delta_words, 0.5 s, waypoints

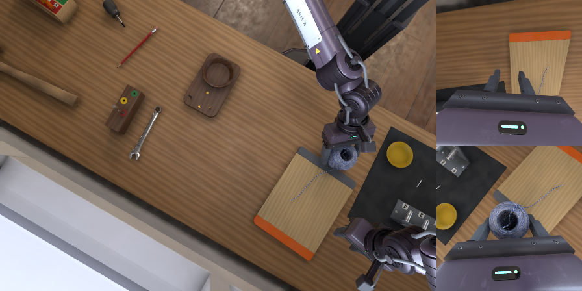R 341 782 72, 13 84 -53, -98 2 -22, 78. L 321 724 -137, -9 99 -11, -74 0 67, 41. Base. Camera 838, 1 99 13, 100 -1 0

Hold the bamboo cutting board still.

R right 14 down 24 away 16 ccw 2 close 9 L left 45 down 19 away 47 tipaway 1 tipright 1 B500500500
